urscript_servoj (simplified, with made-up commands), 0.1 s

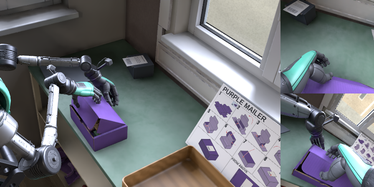R joints 29 13 -55 106 -8 -81 61, 473 34 144, 16 9 -98, 99 -4 16, 60, tips 15 7 124, 21 83 125, 4 82 125, -12 83 121, -28 85 109. L joints 46 17 -45 59 47 -54 69, 612 53 60, -8 -71 -70, -79 -39 48, 28, tips 16 -26 124, 21 -69 126, 4 -70 125, -12 -70 122, -28 -72 109. Torso joints 292. Base. Camera -31 -1057 1141, 45 64 -62, 83 -55 5
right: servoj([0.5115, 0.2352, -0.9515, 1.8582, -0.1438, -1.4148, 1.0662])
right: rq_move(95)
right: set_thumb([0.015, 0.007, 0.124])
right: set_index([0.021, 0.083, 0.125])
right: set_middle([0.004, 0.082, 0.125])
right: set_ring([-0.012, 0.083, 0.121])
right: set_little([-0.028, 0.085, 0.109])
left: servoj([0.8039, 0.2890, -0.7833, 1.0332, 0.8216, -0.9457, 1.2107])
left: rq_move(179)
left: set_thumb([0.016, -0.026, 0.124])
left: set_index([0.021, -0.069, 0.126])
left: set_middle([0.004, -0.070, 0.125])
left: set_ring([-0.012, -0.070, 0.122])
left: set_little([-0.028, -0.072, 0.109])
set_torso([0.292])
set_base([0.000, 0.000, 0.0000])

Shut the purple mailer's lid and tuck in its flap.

right: servoj([0.5195, 0.2275, -0.9467, 1.7899, -0.1406, -1.3577, 1.0662])
right: rq_move(134)
right: set_thumb([0.015, 0.013, 0.124])
right: set_index([0.021, 0.082, 0.125])
right: set_ring([-0.012, 0.082, 0.121])
right: set_little([-0.027, 0.085, 0.109])
left: servoj([0.8042, 0.2881, -0.7834, 1.0307, 0.8225, -0.9451, 1.2087])
left: rq_move(174)
left: set_thumb([0.014, -0.024, 0.125])
left: set_middle([0.004, -0.069, 0.125])
set_base([0.000, 0.000, -0.0001])
